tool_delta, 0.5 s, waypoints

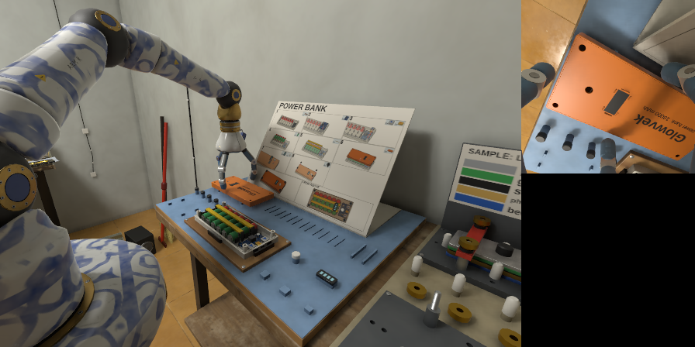R -91 277 747, 0 100 0, 66 0 -75, 109, tips 0 -63 147, 54 31 146, -54 31 146. Base. Camera 1184, 0 33 94, 100 1 0

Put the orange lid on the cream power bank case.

R495500517500500499501t500500500i500500500m500500500 B500500500
